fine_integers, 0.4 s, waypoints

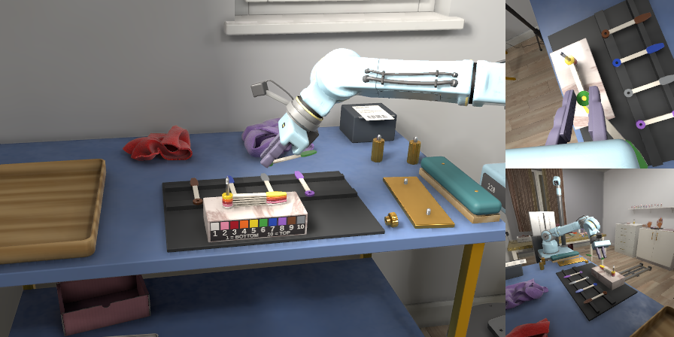R 768 112 144, 62 -11 -78, -17 -99 1, 19. Camera 960 1059 547, -16 -90 -41, -99 17 1
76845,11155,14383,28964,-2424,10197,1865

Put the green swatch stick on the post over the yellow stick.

82209,13675,14302,26949,-7608,9516,1285
